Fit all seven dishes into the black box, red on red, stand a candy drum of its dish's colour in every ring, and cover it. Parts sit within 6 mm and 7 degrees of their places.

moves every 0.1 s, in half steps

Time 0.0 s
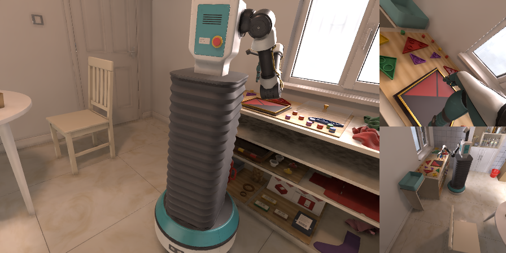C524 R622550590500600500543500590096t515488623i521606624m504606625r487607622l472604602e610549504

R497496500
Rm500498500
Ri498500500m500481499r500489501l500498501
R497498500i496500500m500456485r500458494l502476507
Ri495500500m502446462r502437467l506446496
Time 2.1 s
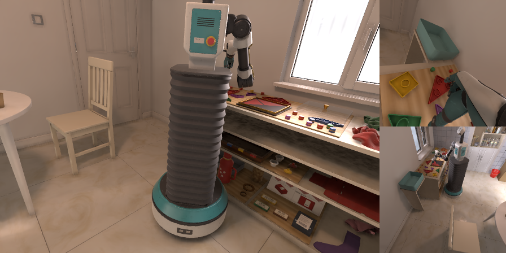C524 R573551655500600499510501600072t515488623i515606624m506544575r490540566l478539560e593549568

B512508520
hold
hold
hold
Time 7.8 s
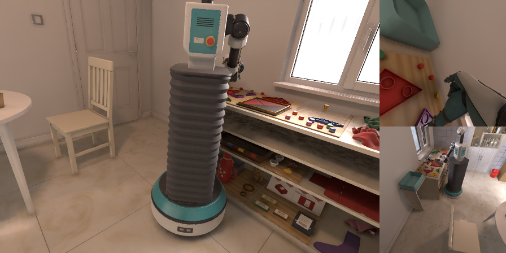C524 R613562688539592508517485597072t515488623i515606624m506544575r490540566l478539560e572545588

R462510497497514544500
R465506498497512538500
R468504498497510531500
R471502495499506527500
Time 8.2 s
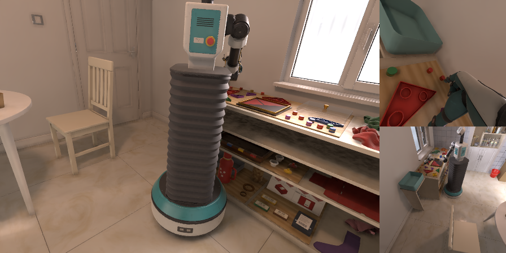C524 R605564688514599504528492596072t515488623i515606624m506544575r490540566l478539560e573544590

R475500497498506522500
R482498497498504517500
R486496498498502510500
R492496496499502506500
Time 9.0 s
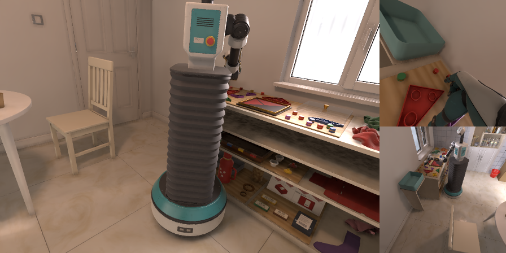C524 R601565687501600502532498595072t515488623i515606624m506544575r490540566l478539560e573543591

hold
hold
R497496497
R496494495
hold
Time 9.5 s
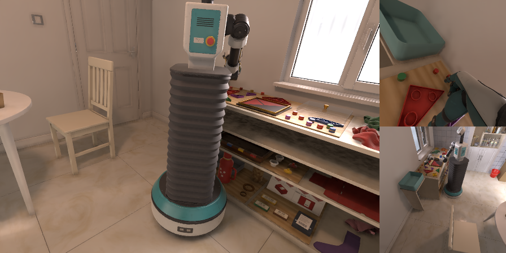C524 R600564687501600502532498595072t515488623i515606624m506544575r490540566l478539560e573543591

R497494497
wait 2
R499496498500508500500t500506502i500494502
R499496498500520500500t500504501i500496501l501500499
R497496497500532500500t500515503i500486503m500500497r500500498l501500498
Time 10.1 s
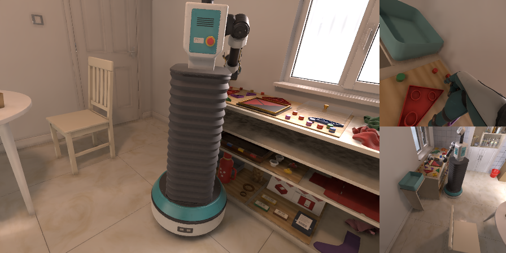C524 R601564687501600502537498593066t515492624i515601625m506544575r490540566l479539560e572543591

R496504495500540500500t500505500i500496500m500500499r499500500l501500500
R496536495500542500500t500503500i500502499m500500501r500500501
R497570497500540500500r500500501l500500501
R497584497499528498500m500500501
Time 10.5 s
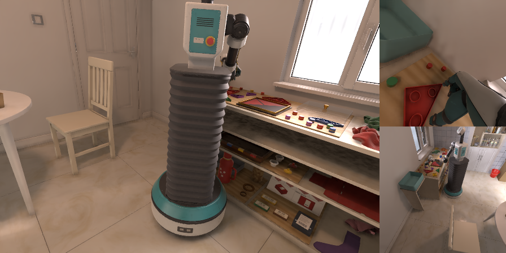C524 R600571687500600501560499580055t515498625i516593627m506544574r490540566l479539560e567543591

R499574498502514499500
R499554498502504499500
R497536497t500509501i500498500m500500499r500500499l500500499
R497518497t500523501i500484502m500500497r500500497l500500497
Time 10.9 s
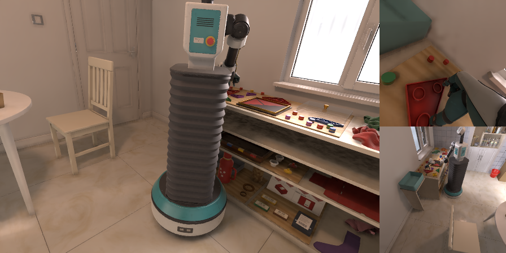C524 R600583687501600501565498576053t515500625i516592628m506544574r490540566l479539560e566545589

R497508497t500498499i500506498m500499500r500499500l501500500
Rm500500501r500500501l500500501
hold
hold
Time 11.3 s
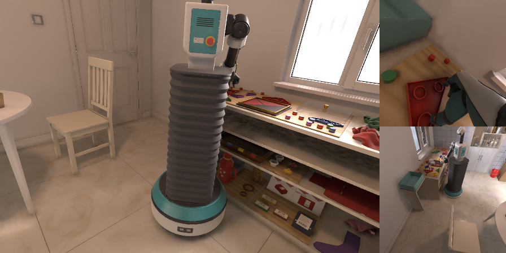C524 R600585686501600502565498576054t515499624i516592627m506544574r490540566l479539559e566545589

hold
Rt500501500
Rt500515501i500494501m500500498r500500498l501500499
Rt500499500i500506498m501500500r499500500l501500500
Rt500496500i500506498m500500501r500500501
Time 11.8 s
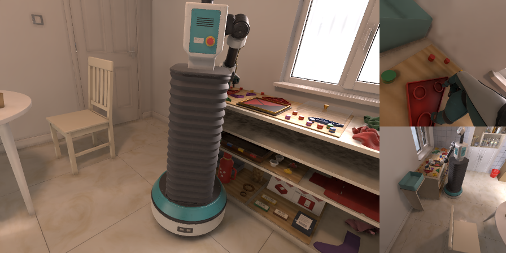C524 R600585686501600502565498576046t515505625i516589628m506544573r490540565l479539559e566545589

R497498500m500500501r500500501
R499508498i499505498
R499522498
R499532498
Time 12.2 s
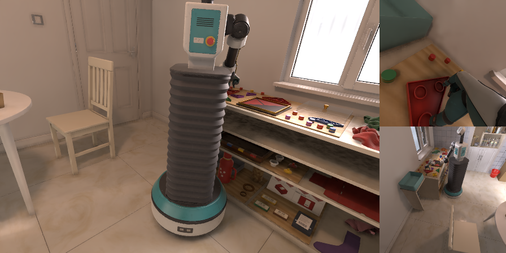C524 R600587687501600502565498576055t515498625i515593627m506544574r490540566l479539560e566545589

R499530498t500506501i500503500
R499526498t501520501i501489501m500500497r500500497l500500498
R499520498t501532499i501473501l500500497
R499516498t501530496i501471499m500500497r500500497
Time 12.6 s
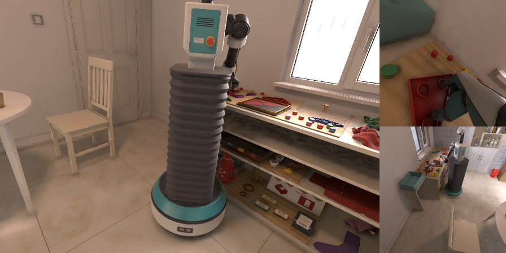C524 R600593687501600501565498576032t516516626i516581628m506544572r490540564l479539558e566545589

R499510498t499481499i499515497m500500502r500500502l500500502
R499516496t499477498i500519496r500500502l500500502
R499518496t500474497i501521495r500500502
R499510498t500488498i500512497m500500501r500500501l500500501
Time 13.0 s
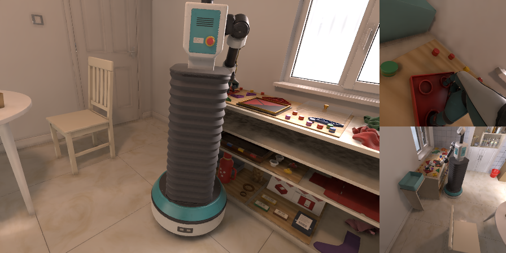C524 R601596686501600501565498576060t515496624i515598625m506544574r490540565l478539559e567545589

Rt501500500i500501500
Rt501504501i500495502
Rt501505501
Rt500505501
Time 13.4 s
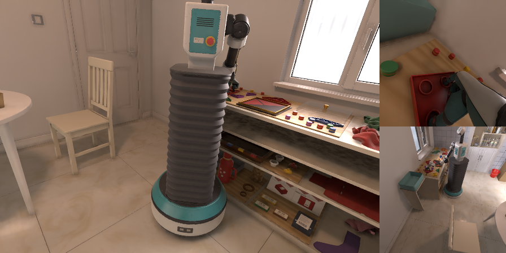C524 R601596687501600501565498576060t515495624i515597625m506544574r490540566l478539560e567545589

hold
R499500498t500504500
hold
R499502498t501504500
Rt501505501
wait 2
Rt501506501
R499500498
hold
Rt501506501
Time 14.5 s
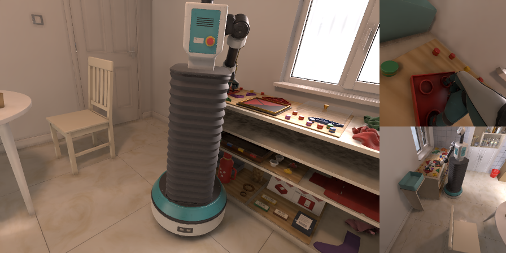C524 R600596687501600501565499576057t515498624i515596626m506544574r490540566l478539560e567545589

hold
R499500498
Rt501505501
Rt500507500i500496500
Rt500505500
Rt500505500i500496500
Rt500506500i500496500
Rt500506500i500499500
Rt500507501i500501500
Rt500507501
Ri500501500
hold
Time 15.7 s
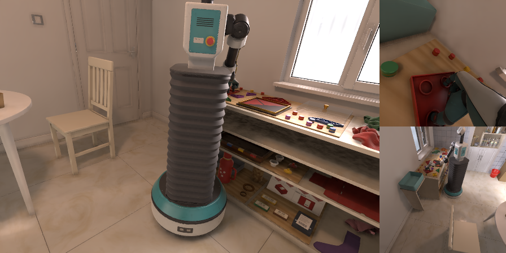C524 R600596687501600501565499576050t515504624i515593626m506544574r490540566l478539560e567545589

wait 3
Rt501500500i500499500
Rt501505500i500494501m500500499r500500499l501500499
Rt501511500i500488501m500500497r500500497l501500497
Rt501515500i501486501
R497490497i501487500m500500497r500500497l501500497
